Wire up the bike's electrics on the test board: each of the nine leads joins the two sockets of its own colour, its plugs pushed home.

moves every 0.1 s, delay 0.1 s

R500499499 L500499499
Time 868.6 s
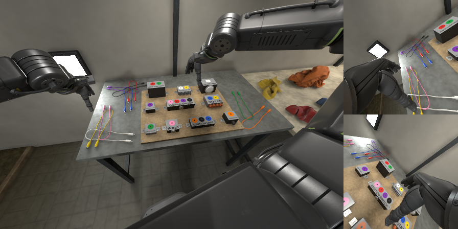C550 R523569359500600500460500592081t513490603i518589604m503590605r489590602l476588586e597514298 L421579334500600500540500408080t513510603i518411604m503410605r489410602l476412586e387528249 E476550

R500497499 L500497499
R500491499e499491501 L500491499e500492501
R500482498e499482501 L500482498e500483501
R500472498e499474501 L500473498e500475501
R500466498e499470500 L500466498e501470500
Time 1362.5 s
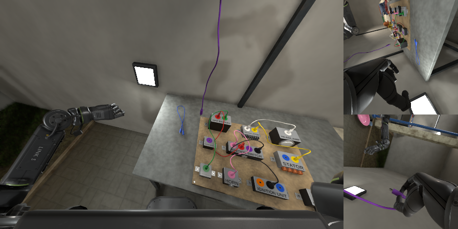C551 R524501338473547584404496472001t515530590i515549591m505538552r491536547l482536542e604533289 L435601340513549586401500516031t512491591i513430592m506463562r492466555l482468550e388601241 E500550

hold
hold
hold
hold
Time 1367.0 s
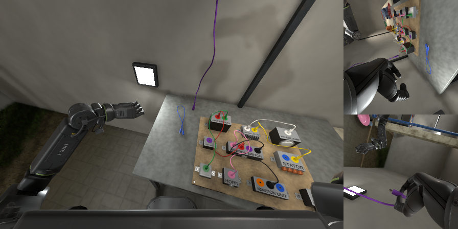C551 R524501338473547584404496472001t515530590i515549592m505538552r491536547l482536542e604533289 L467595337520549585403500523010t514478590i515447591m506463562r492466555l482468550e397606257 E500550

L570496491500504499500t501493498i501505498m500500499r500500499l500499499
L570497492500504499500t501499500i500499500m499500500r500501500l500500501
L570499493500505499500t501499501r500500501l500500501
L570501495500505500500t500501501m500500501r500500501
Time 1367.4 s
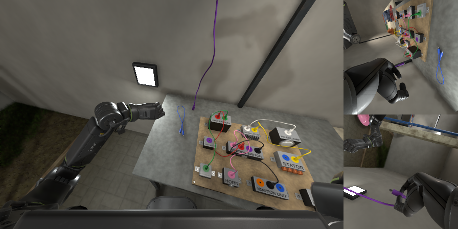C551 R524501338473547584404496472001t515530590i515549592m505538552r491536547l482536542e604533288 L490594335524549584404500527007t515475590i515448591m505463562r492466555l482467550e413613268 E500550

L569503497500505500500
L568504500500505499500
L561506505501505499500
L551506511501504499500e533494521
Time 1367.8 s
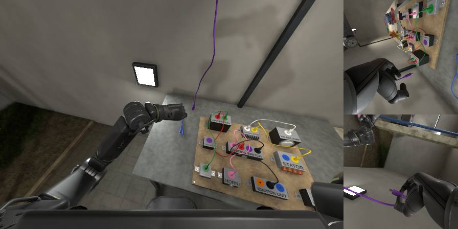C551 R524501338473547584404496472001t515530590i515549592m505538552r491536547l482536542e604533288 L513595334528549582405501532008t515475590i515446591m505463563r492466556l482467550e432616276 E500550

L536506515501503500500e517487523
L522504517500502500500e507486521
L510503512
L503501507
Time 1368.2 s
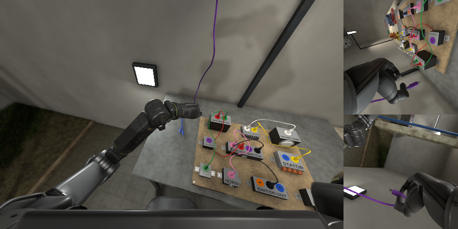C551 R524501338473547584404496472001t515530590i515549592m505538552r491536547l482536542e603533288 L525597339531549582406500535008t515475590i515446591m505463563r492466556l482467550e436613282 E500550

R499499498
hold
hold
hold
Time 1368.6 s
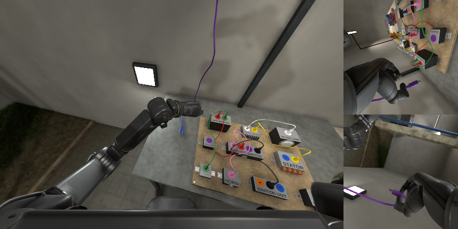C551 R524501337473547584404496472001t515530590i515549592m505538552r491536547l482536542e604533288 L526597340531549581406501535008t515475590i515446591m505463563r492466556l482467550e436612282 E500550

L499504501
L500509503
L501514507
L502515511
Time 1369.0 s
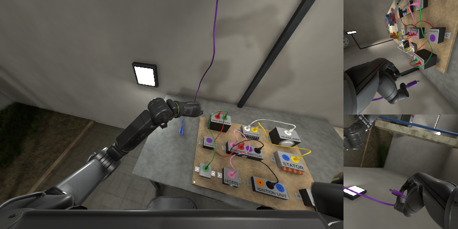C551 R524501338473547584404496472001t515530590i515549592m505538552r491536547l482536542e604533288 L526600342531549581406501535008t515475590i515446591m505463563r492466556l482467550e436613282 E500550

L504512515e498494507
L505507517e496488514
L504503515e497487514
L503501511e499491510
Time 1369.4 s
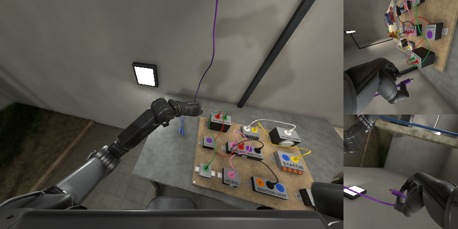C551 R524501338473547584404496472001t515530590i515549592m505538552r491536547l482536542e604533288 L527603347531549581406501535008t515475590i515446591m505463563r492466556l482467550e436610285 E500550

hold
L501499501
hold
hold
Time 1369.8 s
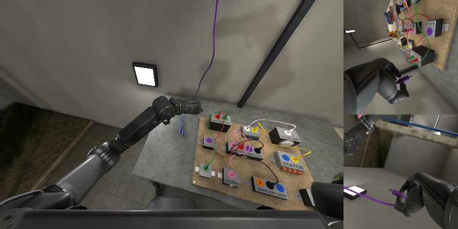C551 R524501337473547584404496472001t515530590i515549592m505538552r491536547l482536542e604533288 L528603349531549581406501535008t515475590i515446591m505463563r492466556l482467550e436609286 E500550

hold
R500499498 Lt500497500i500502500
Lt500495500i500505500
hold
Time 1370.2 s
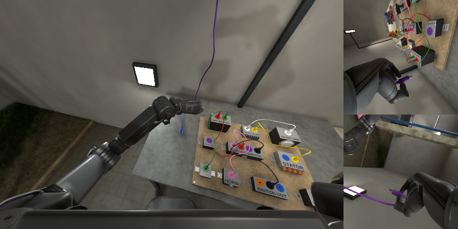C551 R524501337473547584404496472001t515530590i515549592m505538552r491536547l482536542e604533288 L528603349531549581406501535005t515473590i515447592m505463563r492466556l482467550e436609286 E500550

R500499498 Li501505500
Lt500503500i500501500
Lt500497497i501506497m500500499r500500499l501500499
Lt501490494i502511493m500500497r500500497l501500498
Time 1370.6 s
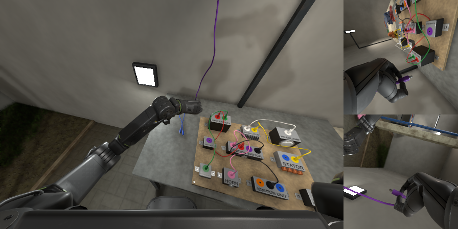C551 R525501337473547584404496472001t515530590i515549592m505538552r491536547l482536542e604533288 L528603349531549581406501535003t515473590i515451591m505463562r492466556l482467550e436609286 E500550

R500500499 L499499499t502485492i503514491
R507502502 L499497499t502485492i503514491m500500497l501500498
R517505507 L499494499i503514492m500500497r500500498l501500498
R533509514 L499489499t502485492r500500498
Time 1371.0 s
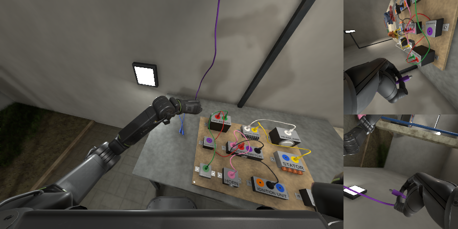C551 R527502338473547584404496472001t515530590i515549592m505538552r491536547l482536542e605534287 L528603349531549581406501535001t515471589i516452591m506463559r492466553l483467548e436609286 E500550

R546512520 L499486499m500500497r500500498l500500498
R550513522 L500485499i503514491r500500498l500500498
R546512520 L500486499
R530508513t501508496i502492495 Lm500500498r500500498l500500498
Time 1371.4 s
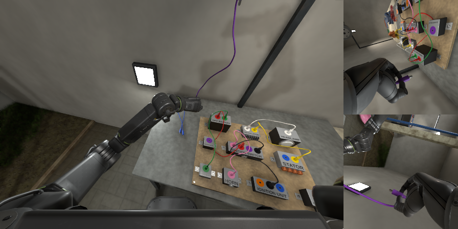C551 R542506345473547584404496472001t515530590i515549592m505538552r491536547l482536542e610540284 L528598349531549581406501535001t515471590i516452591m506463556r492467550l483467545e437607288 E500550

R514504506t501507497i502493496
hold
Lm500499498r500499498l500499499
Ri500493496
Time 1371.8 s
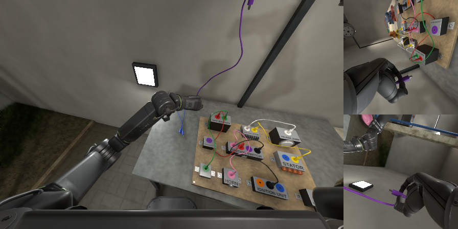C551 R546507347473547584404496472001t515530590i517549591m505538552r491536547l482536542e611541283 L528597349531549581406501535001t515471590i516452591m506463554r492466549l482467544e437607288 E500550

hold
hold
hold
R497499499 Lr499499499l500499499
hold
